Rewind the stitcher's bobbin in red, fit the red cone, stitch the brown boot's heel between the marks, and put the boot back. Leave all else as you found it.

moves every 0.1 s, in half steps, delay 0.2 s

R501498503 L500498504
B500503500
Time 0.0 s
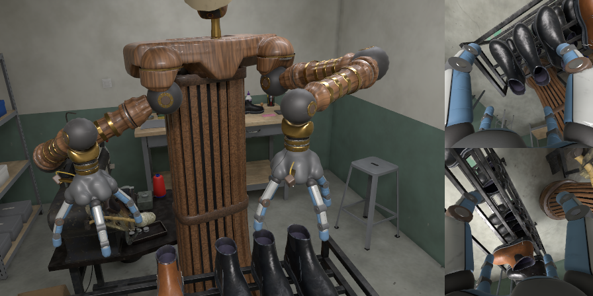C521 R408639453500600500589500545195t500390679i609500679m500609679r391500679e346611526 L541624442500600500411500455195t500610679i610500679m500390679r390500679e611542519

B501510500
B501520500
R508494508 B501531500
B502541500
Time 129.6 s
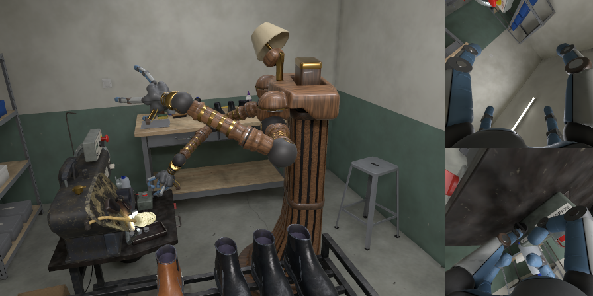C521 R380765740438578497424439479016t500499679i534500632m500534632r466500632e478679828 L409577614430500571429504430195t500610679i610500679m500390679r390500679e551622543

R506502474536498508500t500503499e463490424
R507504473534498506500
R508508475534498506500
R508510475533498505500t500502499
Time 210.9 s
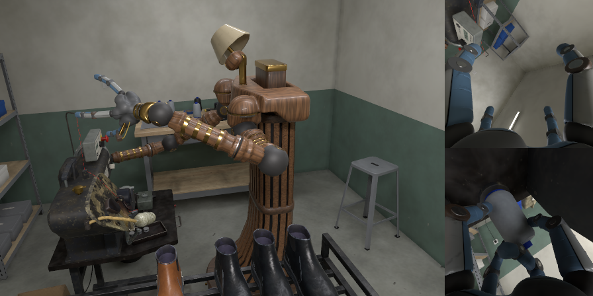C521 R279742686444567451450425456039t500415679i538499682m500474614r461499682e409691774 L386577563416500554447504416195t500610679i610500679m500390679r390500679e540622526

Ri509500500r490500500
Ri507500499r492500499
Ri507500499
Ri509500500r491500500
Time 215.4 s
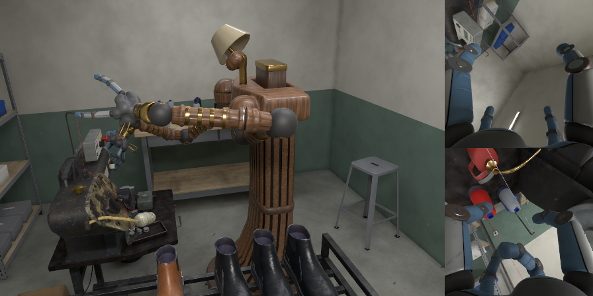C521 R322693716445564446454423456039t500415679i552500679m500474614r448500679e431695815 L386577563416500554446504416195t500610679i610500679m500390679r390500679e549591535

R597470502484474508500e564542514
R598472500484474508500e563542509
R598472500484474508500e563542505
R600470501484474508500e563540500
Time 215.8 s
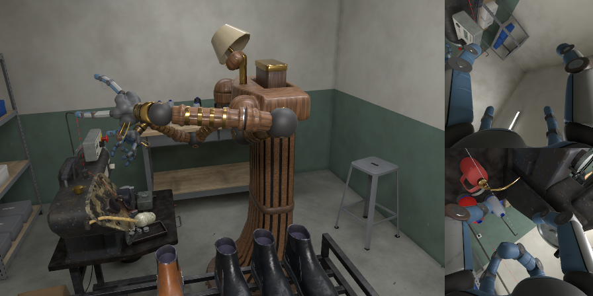C521 R342686716451553431467415459039t500415679i552500679m500474614r448500679e446705820 L386577564416500554447504416195t500610679i610500679m500390679r390500679e549591535

R600472501484474508500e561540495
R598472500481474509500e559540488
R598470500481472509500
R598470500484472508500
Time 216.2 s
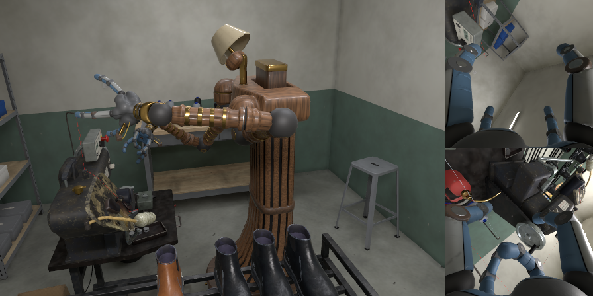C521 R364680715461541418480409464039t500415679i552500679m500474614r448500679e460714820 L386577563416500554446504416195t500610679i610500679m500390679r390500679e549591535

R591474499485476509500
R558484501490484504500
R523492501
R504498502500496500500
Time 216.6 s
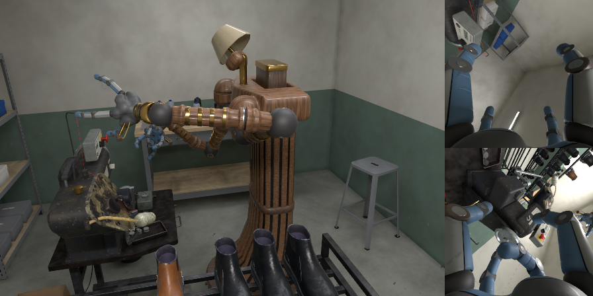C521 R384674714473528408492404473039t500415679i552500679m500474614r448500679e472723815 L386577563416500554447504416195t500610679i610500679m500390679r390500679e549591535

hold
Rt500520500i513500500m500512524r487500500
Rt500514500i518500500m500558559r482500500
Rt500505500i522500500m500598561r478501500
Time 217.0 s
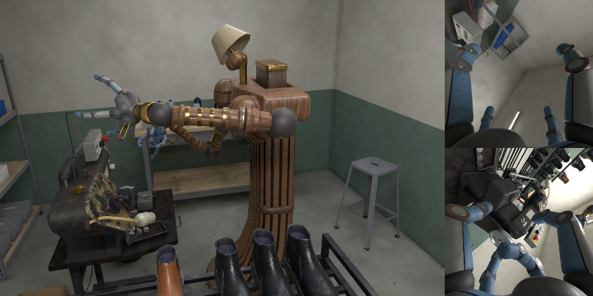C521 R387673714476527407494404474039t500415679i552500679m500474614r448500679e473724814 L386577563415500553447504416195t500610679i610500679m500390679r390500679e549591535

Rt500489500i520500500m500594540r480501500 L503498503
Rt500484500i519500500m500564512r481500500
Rt500485499i519500499m500535500r481500499
Rt500484499i519500499m500525498r481500499
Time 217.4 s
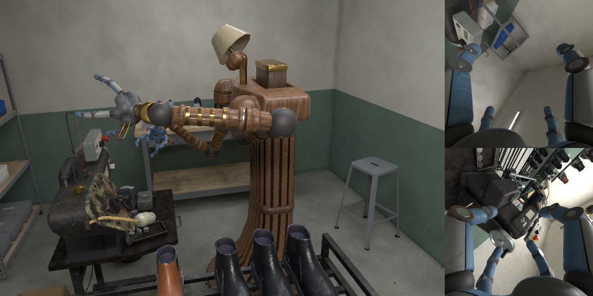C521 R387673714477527406494404474111t500425679i574500679m500555679r426500680e473723814 L386577563415500553447504416195t500610679i610500679m500390679r390500679e549591535

Rt500482500i516500500m500523499r482500499
Rt500481500i513500501m500519500r482500500
Ri509500501m500509501r488500500
Ri508500500m500507500
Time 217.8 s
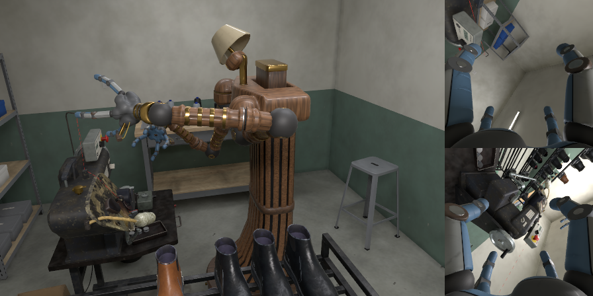C521 R387673714477527406494404474174t500403679i597500679m500596679r403500679e473723814 L386577563416500553447504416195t500610679i610500679m500390679r390500679e549591535

Ri505500499
Rt500499500
hold
B500505502
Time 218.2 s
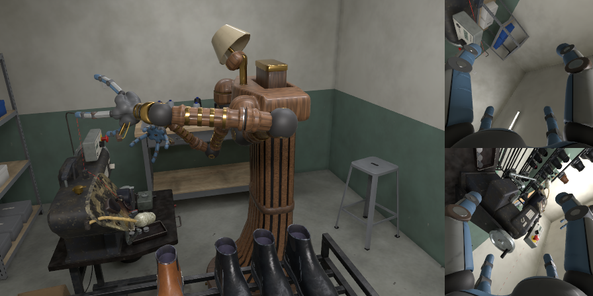C521 R387673714477527406494404474195t500390679i609500679m500609679r390500679e473723814 L386577563416500553447504416195t500610679i610500679m500390679r390500679e549591535

Rt500501500 B499515505
B498526508
B498535511
B497544515
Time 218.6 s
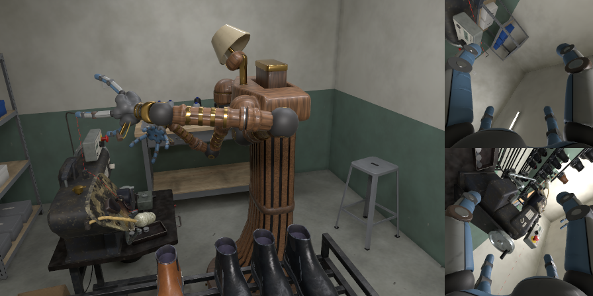C521 R387673711477526406494404475195t500390679i609500679m500610679r390500679e473723811 L387577562415501553447504415195t500610679i610500679m500390679r390500679e550591533

B497551517
B496555518
B496557519
B496559520
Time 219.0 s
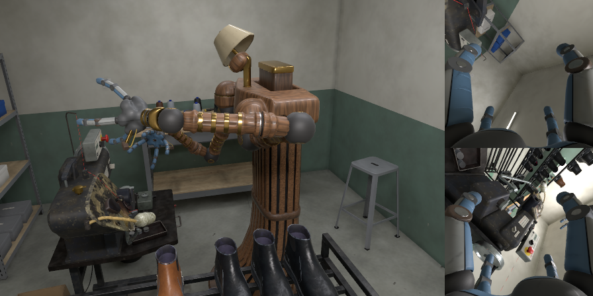C521 R391673686481527405495404474195t500391679i609500679m500610679r390500679e472723791 L397577536413500549451504413195t500610679i610500679m500390679r390500679e562591516

B496558520
B496555519
B497551517
B497544515
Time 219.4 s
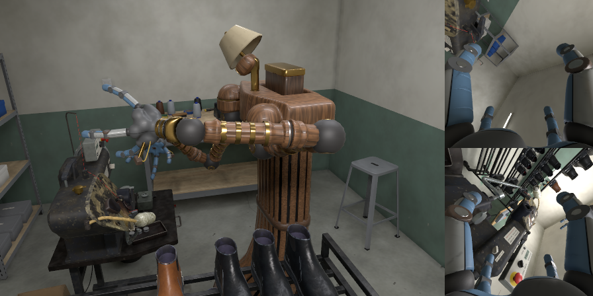C521 R398673653487527405496404474195t500391679i609500679m500610679r390500679e473723762 L414577504410500544456504410195t500610679i610500679m500390679r390500679e578591493

B498536512
B498527509
B499517506
B500507503
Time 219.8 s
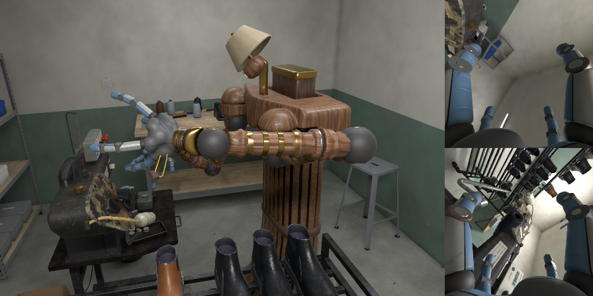C521 R405673627491527404498404473195t500391679i609500679m500610679r390500679e475724740 L428577478408500540460505408195t500610679i610500679m500390679r390500679e592591476

hold
hold
hold
hold
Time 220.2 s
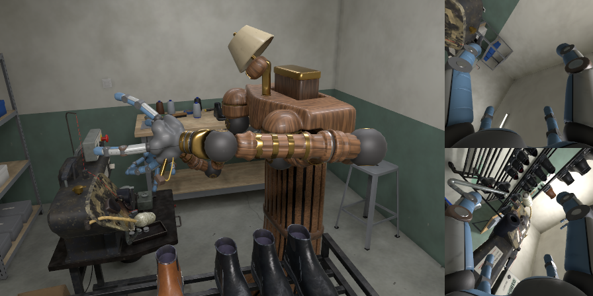C521 R407673622492527404498404473195t500391679i609500679m500610679r390500679e476724735 L431577474408500539461504408195t500610679i610500679m500390679r390500679e596591473

R505498498
hold
hold
hold
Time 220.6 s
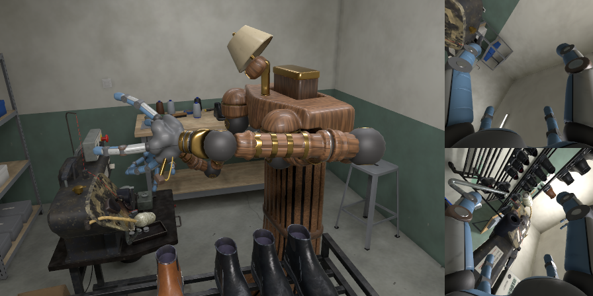C521 R407673622492527404498404473195t500391679i609500679m500610679r390500679e475723735 L431577474408500539461504408195t500610679i610500679m500390679r390500679e596591473

R521496465499498493500t500503500i497500500m500497500r503500500
R542492425496498488500t500509500i491500500m500491500r508500500
R552490407495498485500t500512500i488500500m500488500r511500500e474508463
R553488409495498485500t500510500i489500500m500489500r511500500e472504464
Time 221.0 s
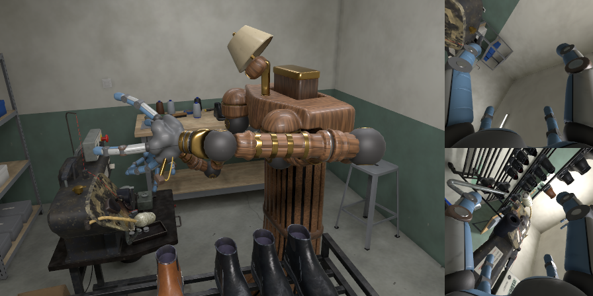C521 R408673619494526404496404474195t500391679i609500679m500610679r391500679e474724734 L430577474408500539461504408195t500610679i610500679m500390679r390500679e596591473

R552490411495498485500t500507500i489500500m500489500r511500500e471504462
R552490413494498484500t500505500i489500500m500489500r510500500
R552490413494496482500t500505500i496500500m500491500r509500500
R550488412494496484500t500506500i496500500m500496500r504500500
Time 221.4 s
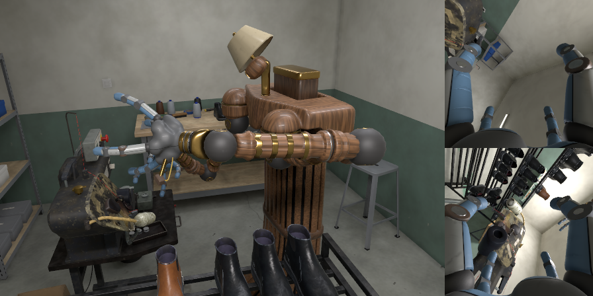C521 R419671598498524403486404476171t500405679i594500679m500595679r405500679e468725726 L430577473408500539461504408195t500610679i610500679m500390679r390500679e596591473

R551490411495498485500i500499500m500501500r499500500
R551490411495498485500t500504501i486500500m500488500r511500500e468500443
R548490412494498484500t500499500i498500500m500499500r501500500e468498441
R542492409494498484500t500501500i499500500
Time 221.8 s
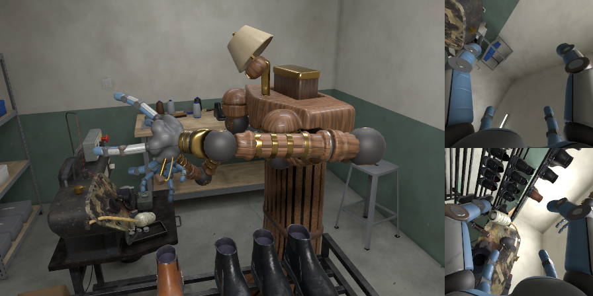C521 R430669578503521402474406479156t500411679i588500679m500588679r412500679e461726715 L430577474408500539461504408195t500610679i610500679m500390679r390500679e596591473

R539492408494498484500t500502499i505500499m500504499r497500499
R537492407494498484500
R533494405494498484500i501500500 L503498503
R528494403496498483500e472488427
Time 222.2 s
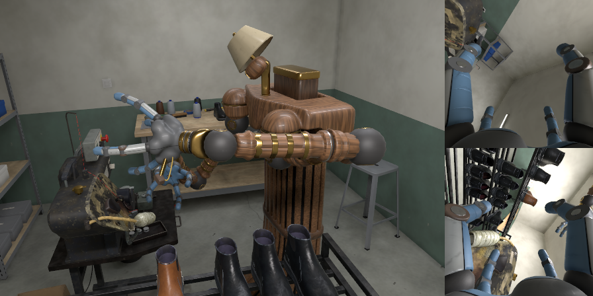C521 R439667557508517402464409481153t500413679i585500679m500585679r414500679e453725701 L430577474408500539461504408195t500610679i610500679m500390679r390500679e596591473

R523494403494498482500e471484429
R519496402494498484500
R518498401494498484500
R518496399494498484500
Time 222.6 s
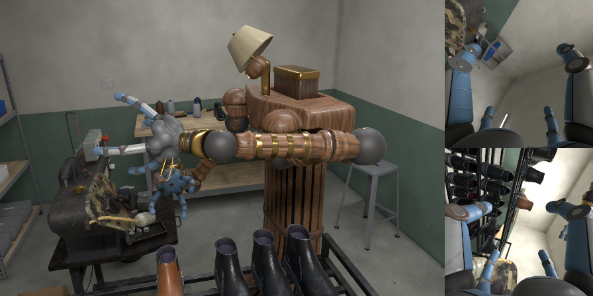C521 R445666536512513402453413483151t500415679i586500679m500585679r415500679e447723685 L431577473408500539461504408195t500610679i610500679m500390679r390500679e596591473

R516496400494498482500
R516496400494500482500e489476424
R516498400494500484500
R516498400494498484500
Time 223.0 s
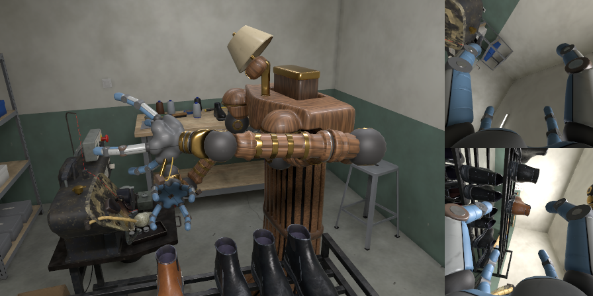C521 R449665513516508402443419484151t500415679i586500679m500586679r415500679e443719668 L431577473408500539461504408195t500610679i610500679m500390679r390500679e596591473

R516496400494498482500
R515496408495500485500
R510498446498500490500
R502498484
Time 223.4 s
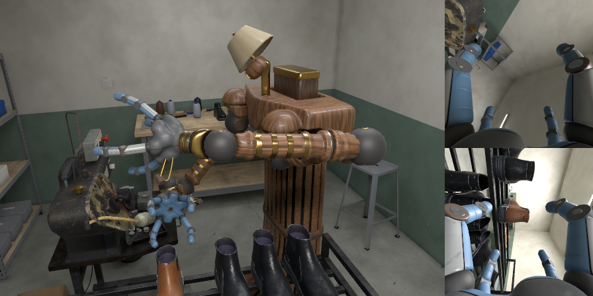C521 R452665490519502402434427485151t500415679i586500679m500586679r415500679e441712652 L431577474408500539461504408195t500610679i610500679m500390679r390500679e596591473

R497496503498502499500
hold
hold
hold
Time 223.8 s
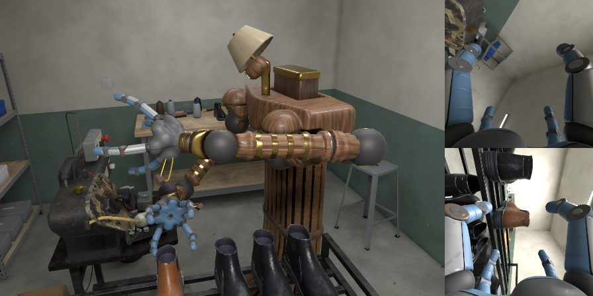C521 R453665483519500402430430486151t500415679i586500679m500586679r415500679e441711646 L431577474408500539461504408195t500610679i610500679m500390679r390500679e596591473

hold
hold
R502502464t500505500i495500500m500494500r506500500
R502506423e491458440
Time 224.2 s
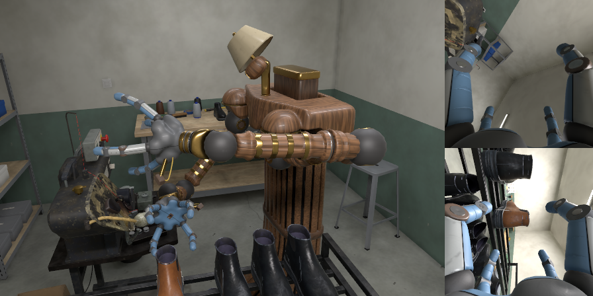C521 R453665483519500402430429486151t500415679i586500679m500586679r415500679e442711646 L431577473408500539461504408195t500610679i610500679m500390679r390500679e596591473

R503508406499502502500m500494500r506500500e492448427
R502508408t500502500i495500500m500494500r506500500
R506504414i495500500m500494500r506500500
R511500418t500502500i495500500m500494500r506500500
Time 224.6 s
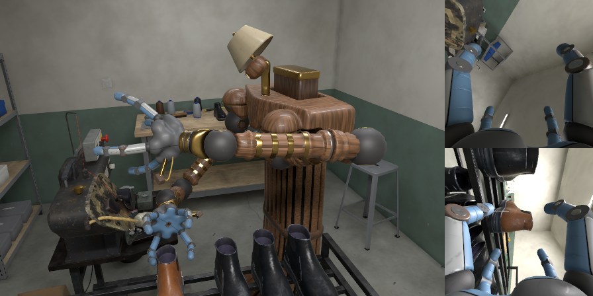C521 R453666469519500402431429487141t500419679i581500679m500580678r420500678e440704636 L431577473408500539461504408195t500610679i610500679m500390679r390500679e596591473

R515498422t500503500i495500500m500494500r506500500
R515496428t500504500i495500500m500495500r505500500
R512496451t500504500i495500500m500495500r505500500e512460451
R506496474t500505500i495500500m500495500r505500500e505474472
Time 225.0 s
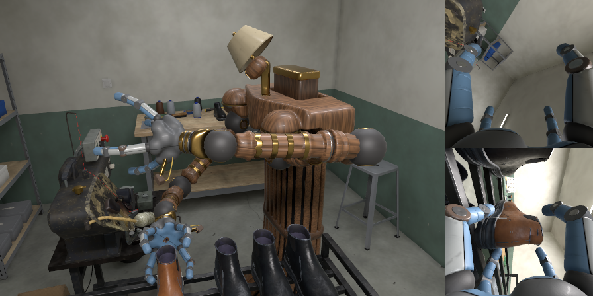C521 R454668450519500402431429487132t500421679i576500679m500573678r427500678e441693621 L431577474408500539461504408195t500610679i610500679m500390679r390500679e596591473

R500496494500502500500t500505500i495500500m500495500r505500500e504488486
Rt500505500i495500500m500495500r505500500e503494493
Rt500505500i495500500m500495500r505500500
Rt500505500i495500500m500495500r505500500
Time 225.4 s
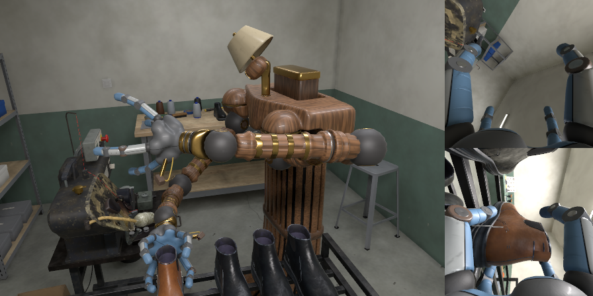C521 R455667442518500402431429487121t500427679i570500679m500568678r433500678e443687614 L431577473408500539461504408195t500610679i610500679m500390679r390500679e596591473

Rt500505500i495500500m500495500r505500500
Rt500505500i495500500m500495500r505500500
Rt500505500i495500500m500495500r505500500
Rt500499500i495500500m500495500r505500500
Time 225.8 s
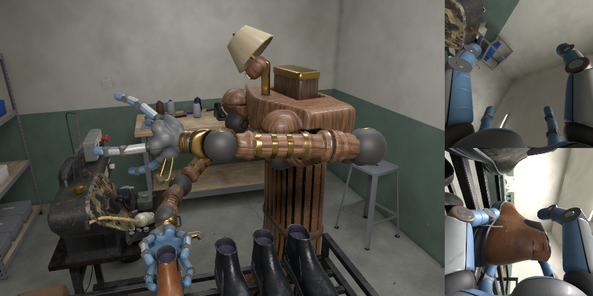C521 R455667442518500402431429487109t500433679i565500679m500562679r438500679e443688614 L431577474408500539461504408195t500610679i610500679m500390679r390500679e596591473

Rt500499500i495500500m500495500r505499500
Ri495500500m500495500r500499500
Ri495500500m500496500
Ri495500500m500496500
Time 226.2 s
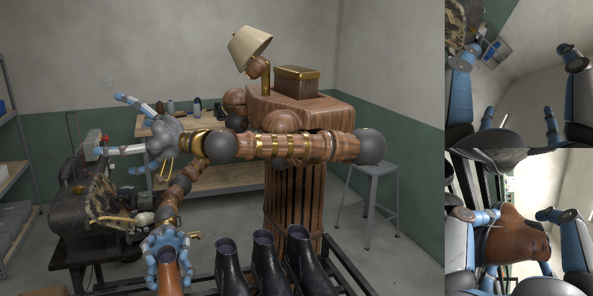C521 R455667442518500402431429487103t500434679i559500679m500557679r441501679e443688614 L431577474408500539461504408195t500610679i610500679m500390679r390500679e596591473

Ri495500500m500496500
Ri495500500m500496500
R503498503i495500500m500501500
Ri495500500m500501500
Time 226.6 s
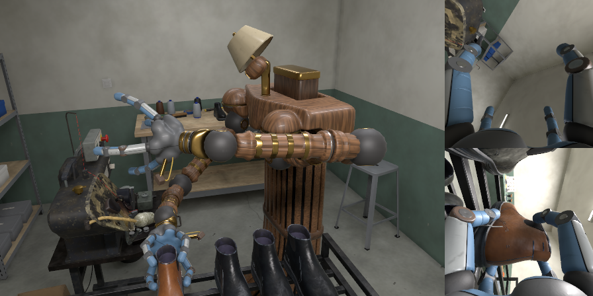C521 R455667442518500402431429487098t500434679i552500679m500552679r441500679e443688614 L431577474408500539461504408195t500610679i610500679m500390679r390500679e596591473

Rt500506500i492500498m500491498r509500499
Rt500519497i475500491m500474492r526500493
Rt500530492i461500482m500460483r541500485
Rt500529490i459501479m501459480r543499482
Rt500525492i462503481m503462482r537496485
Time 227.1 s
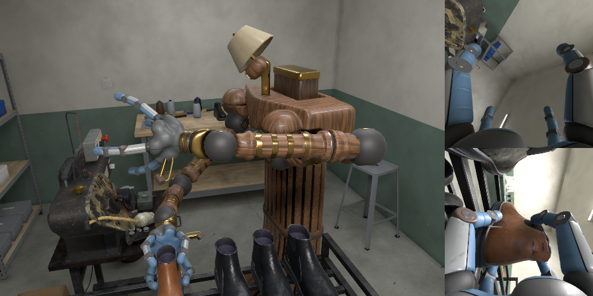C521 R455667442518500402431429487086t500441678i547498678m498547678r446502678e443687614 L431577474408500539461504408195t500610679i610500679m500390679r390500679e596591473

Ri464504482m504466483r530492488
R504496506i465505483m505468485r528491489
R504474506i465506483m506468485r528490489
R504452510r529490488
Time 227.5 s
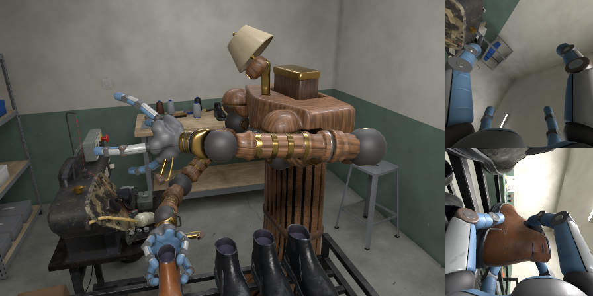C521 R455667442518500402431429487076t500445677i542497676m497541676r454505675e443687614 L431577474408500539461504408195t500610679i610500679m500390679r390500679e596591473

R507450535498504499500i467509484m508471485r531491487
R509466560498508499500
R511482583497512501500i467511484m509471485r531490487
R511488598496514500500
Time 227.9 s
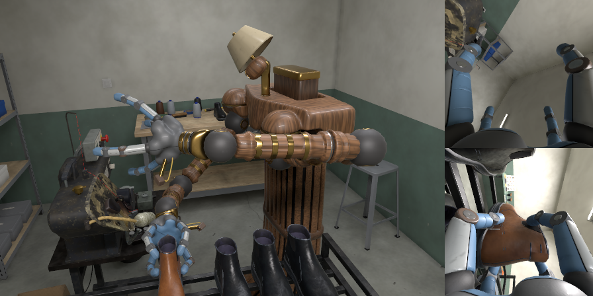C521 R456660446516501401430429488074t500445677i541495676m496539676r453504676e443689615 L430577473408500539461504408195t500610679i610500679m500390679r390500679e596591473

R510496606496516498500
R509494608498516499500i467512483m510471485r531488487
R510494606497516501500e545570558
R511496604496516500500e548564557
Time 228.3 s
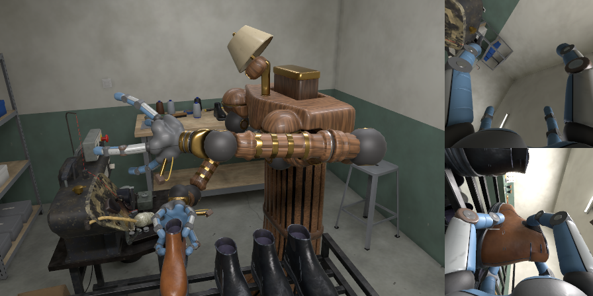C521 R457659467505501400430429496074t500445677i541495676m496539676r453503676e452708627 L431577474408500539461504408195t500610679i610500679m500390679r390500679e596591473

R512498605496516498500i467513483m511471485r530487487e553562555
R512496607498516499500
R512496607497516501500t500523492i467514483m512471485r530486487
R511496604497514501500
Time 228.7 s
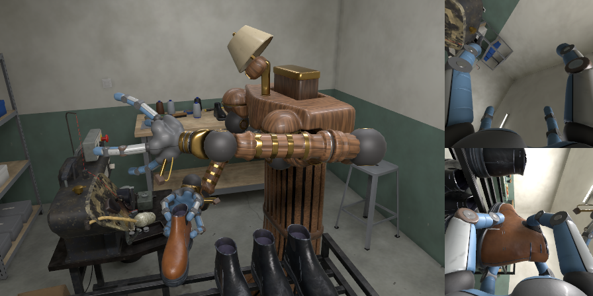C521 R459659490492501400429429505074t500445677i541495676m496539676r453503676e463723639 L431577474408500539461504408195t500610679i610500679m500390679r390500679e596591473

R508496573498510499500i466515482m513471485r530485487
R504496532
hold
R503498499497500501500i466516482m514471485r530483487
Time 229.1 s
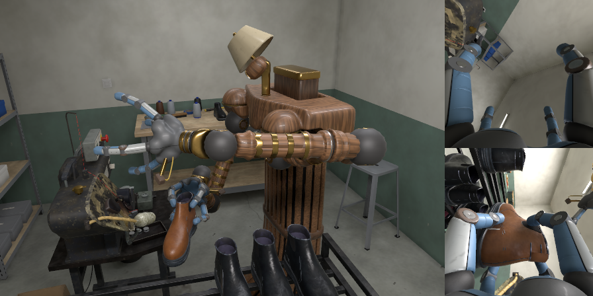C521 R460659508483501401430429511074t500445677i541495676m496539676r453503676e474733650 L431577474408500539461504408195t500610679i610500679m500390679r390500679e596591473

R504496502
hold
hold
Ri466517482m515471485r529482487
